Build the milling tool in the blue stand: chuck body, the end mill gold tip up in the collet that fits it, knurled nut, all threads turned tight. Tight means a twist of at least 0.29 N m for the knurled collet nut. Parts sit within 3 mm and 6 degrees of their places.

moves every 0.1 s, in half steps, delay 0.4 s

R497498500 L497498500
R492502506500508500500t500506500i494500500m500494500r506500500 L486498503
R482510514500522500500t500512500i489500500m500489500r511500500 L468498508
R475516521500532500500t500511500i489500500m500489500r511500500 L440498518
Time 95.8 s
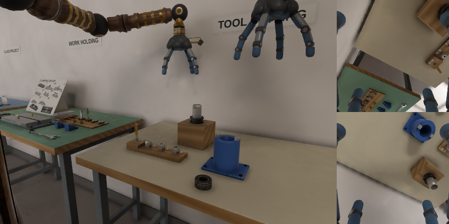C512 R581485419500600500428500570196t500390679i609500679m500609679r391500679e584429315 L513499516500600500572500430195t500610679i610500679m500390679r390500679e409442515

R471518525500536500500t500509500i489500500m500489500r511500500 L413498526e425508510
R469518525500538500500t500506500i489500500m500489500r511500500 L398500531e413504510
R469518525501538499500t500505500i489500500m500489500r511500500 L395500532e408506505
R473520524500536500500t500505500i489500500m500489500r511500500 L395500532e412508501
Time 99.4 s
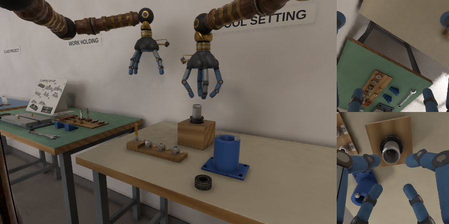C512 R535524466500600500600500496066t500457679i543500679m500543679r457500679e574446368 L470500530500600500572500430195t500610679i610500679m500390679r390500679e368445516

R494504503e495504509
Re497508503
hold
R500498497
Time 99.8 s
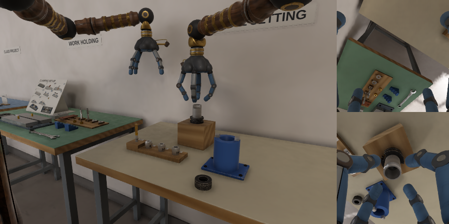C512 R529528471500600499595500470066t500457679i543500679m500543679r457500679e570450375 L470500530500600500572500430195t500610679i610500679m500390679r390500679e368445516

hold
hold
R498496496 L498496496
hold
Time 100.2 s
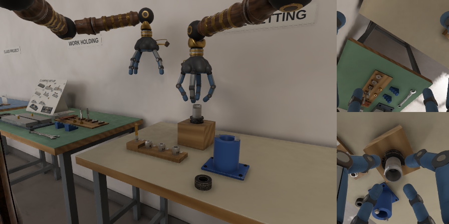C512 R529528472500600500595500468066t500457679i543500679m500543679r457500679e570450375 L470499530500600500572500430195t500610679i610500679m500390679r390500679e368445516

L500496494
hold
hold
R507504487
R512514478
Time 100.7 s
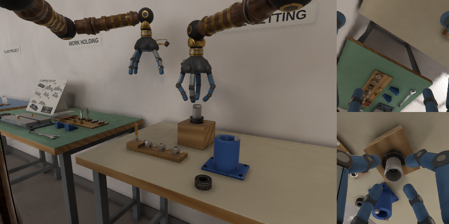C512 R529528472500600500595500468066t500457679i543500679m500543679r457500679e570450375 L470499530500600500572500430195t500610679i610500679m500390679r390500679e368445516

R510536480
R505552488e497530497
R503554494e494526503
R500544497t500504499i498500500m500498500r502500500
R497532497t500509499i492500500m500492500r508500500
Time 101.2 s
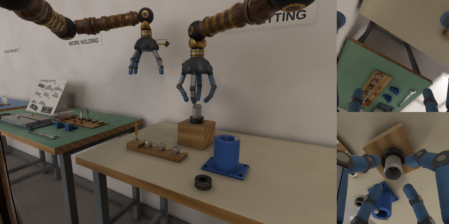C512 R530530470500600500595500468066t500457679i543500679m500543679r457500679e571451373 L470499530500600500572500430195t500610679i610500679m500390679r390500679e368445516

R498522496t500513500i489500500m500489500r511500500
R501512496t500511500i488500500m500488500r512500500
Rt500511500i488500500m500488500r512500500
Ri488500500m500488500r512500500
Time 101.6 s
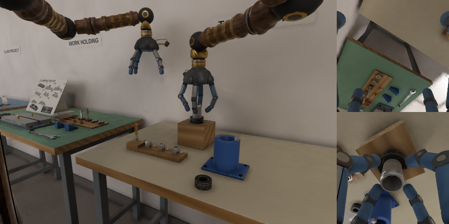C512 R531541469500600500595500468065t500458679i543500679m500543679r457500679e571457373 L470499530500600500572500430195t500610679i610500679m500390679r390500679e368445516

Rt500499500i495500500m500495500r505500500
Rt500502499i498500499
Rt500511495i487500493m500487493r513500493
Rt500520490i475500485m500475485r525500485
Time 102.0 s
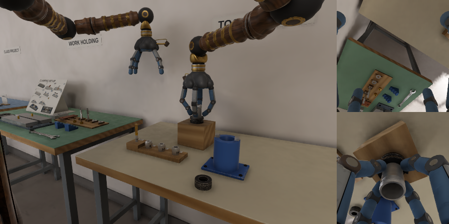C512 R531544468500600500595500468039t500472679i530500679m500530679r470500679e570459372 L470499530500600500572500430195t500610679i610500679m500390679r390500679e368445516

Rt500524486i467500479m500467479r533500479
Rt500523487
hold
hold
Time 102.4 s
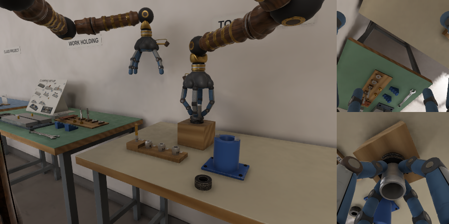C512 R531544468500600500595500468032t500474679i526500679m500526679r474500679e570459372 L470499530500600500572500430195t500610679i610500679m500390679r390500679e368445516

hold
hold
R500494497
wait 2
R498472496
R498446496e502474507
R500416497e505454507
R500392497e505446507
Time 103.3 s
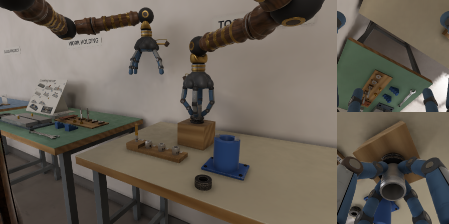C512 R531544468500600500595500468030t500475678i525500678m500525679r475500678e570459372 L470499530500600500572500430195t500610679i610500679m500390679r390500679e368445516

R501396496500492500500e503452506
R501416490500480500500e504460498
R503444481500470500500r531498481e505470494
R507464477500464500500e508482485
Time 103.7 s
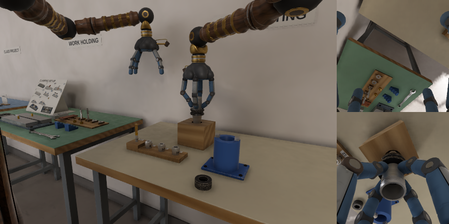C512 R531532468500600500595500468031t500475678i525500678m500525679r475500678e571453372 L470499530500600500572500430195t500610679i610500679m500390679r390500679e368445516

R507476471500462500500e509492481
R508478467500462500500e509488481
R508484464499462499500e510494477
R507484466500462500500e509494478
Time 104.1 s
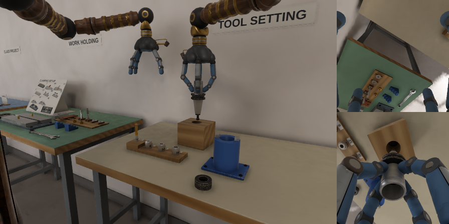C512 R532517466500600500599500485031t500475678i525500678m500525679r475500678e573444370 L470499530500600500572500430195t500610679i610500679m500390679r390500679e368445516

R507486466499462501500e510496474
R508486464500462500500e509498476
R508486464500462500500e509494476
R507490463500462500500e507498477
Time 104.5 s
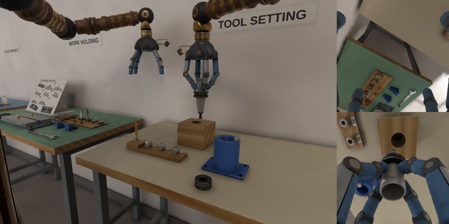C512 R533514461500600500599500510031t500475678i525500678m500525679r475500678e576442365 L470499530500600500572500430195t500610679i610500679m500390679r390500679e368445516

R508490464500462500500e509500473
R508488464500462500500e509494473
R510490463497462500500e509492473
R507490463497462500500e507496474
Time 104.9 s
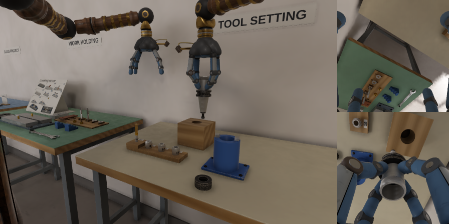C512 R535513453500600500591500542031t500475678i525500678m500525679r475500678e578441358 L470499530500600500572500430195t500610679i610500679m500390679r390500679e368444516

R508488464500462500500e507498471
R507492463500462500500e506498473
R508492464500462500500e506496473
R508492464500462500500e506500470
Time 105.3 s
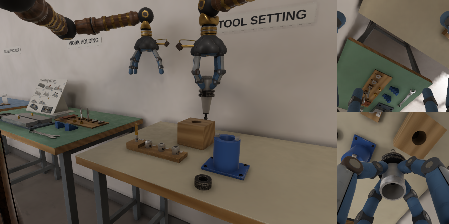C512 R537512445500600500574500567031t500475678i525500678m500525679r475500678e581440351 L470499530500600500572500430195t500610679i610500679m500390679r390500679e368445516

R508492464500462500500e504500471
R508492464499462501500e504502471
R508492464499462501500e504496471
R508494464500462500500
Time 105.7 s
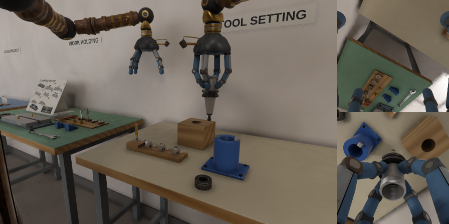C512 R539511438500600500552500586031t500475678i525500678m500525679r475500678e582439344 L470499530500600500572500430195t500610679i610500679m500390679r390500679e368445516

R508492464499462499500
R508492464499462499500
R507492466500462500500
R507492466500462500500e503498467
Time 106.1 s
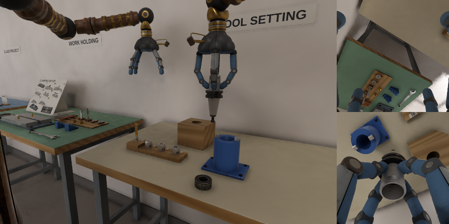C512 R541511431500600500525500597031t500475678i525500678m500525679r475500678e584439336 L470500530500600500572500430195t500610679i610500679m500390679r390500679e368445516

R507494463500462500500e501494469
R508494464500462500500e500496467
R507494466499462501500e501498469
R507494466499462501500e500498470
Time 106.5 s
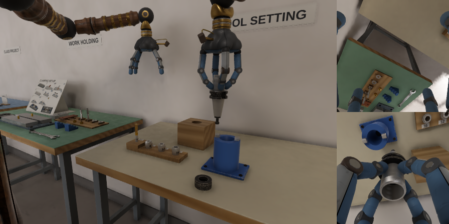C512 R543510424500600500495500600031t500475678i525500678m500525679r475500678e584439329 L470499530500600500572500430195t500610679i610500679m500390679r390500679e368445516

R507494463500462500500e499502466
R507494463500462500500e499498469
R507494466499464499500
R506494470499468499500
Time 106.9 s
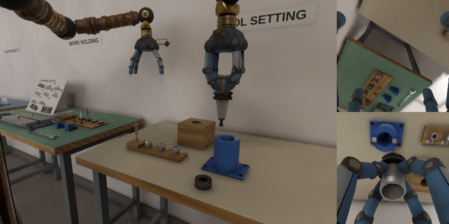C512 R545511416500600500467500594031t500475678i525500678m500525679r475500678e584438321 L470499530500600500572500430195t500610679i610500679m500390679r390500679e368445516

R503494481500480500500t500522488i469499481m500468479r531497480
hold
hold
hold
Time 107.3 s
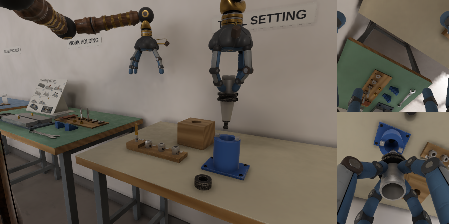C512 R547511409500600500442500581031t500475678i525500678m500525679r475500678e584438313 L470499529500600500572500430195t500610679i610500679m500390679r390500679e368445516

hold
R497494497
hold
hold
